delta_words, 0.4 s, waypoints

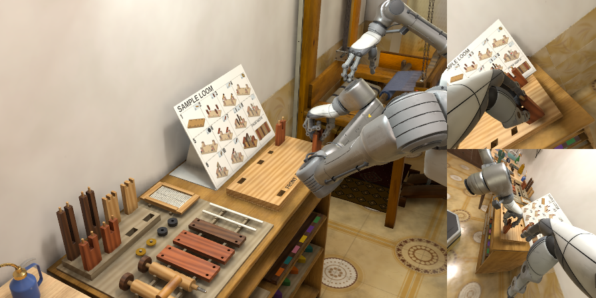R 471 675 1650, 0 100 -1, -88 0 -47, 104, tips 9 -10 133, 26 112 135, 6 113 135, -10 43 72. L 302 831 1494, -8 100 5, 84 10 -53, 16, tips 16 -33 134, 26 -65 136, 7 -65 135, -11 -47 60. Base. Camera 1678, -1 51 86, 100 2 0

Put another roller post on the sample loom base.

R right 0 tipaway 0t500500500i500500500m500500500r500500500 L left 20 up 63 near 22 tipaway 0 open 8t500503500i500495500m500494500r500503507 B500500500
